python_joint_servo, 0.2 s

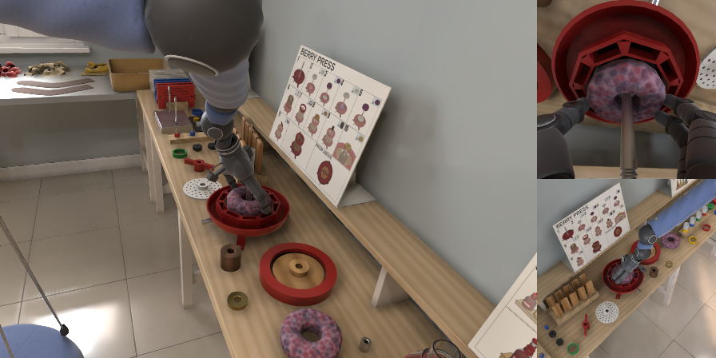R joints 87 48 -118 110 -43 -31 49, 774 -256 874, 43 7 -90, -7 100 5, 112, tips 0 -71 177, 15 68 178, -15 59 178. Torso joints 833. Base. Camera 306 -1027 1452, 48 72 -50, 85 -52 8
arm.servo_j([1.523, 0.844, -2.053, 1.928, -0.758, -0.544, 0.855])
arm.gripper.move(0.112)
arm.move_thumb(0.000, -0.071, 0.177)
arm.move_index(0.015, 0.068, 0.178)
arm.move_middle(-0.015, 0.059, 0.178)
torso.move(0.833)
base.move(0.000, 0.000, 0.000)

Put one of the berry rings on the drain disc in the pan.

arm.servo_j([1.524, 0.843, -2.052, 1.927, -0.759, -0.543, 0.856])
arm.gripper.move(0.097)
arm.move_thumb(0.000, -0.057, 0.178)
arm.move_index(0.015, 0.058, 0.179)
arm.move_middle(-0.015, 0.048, 0.178)
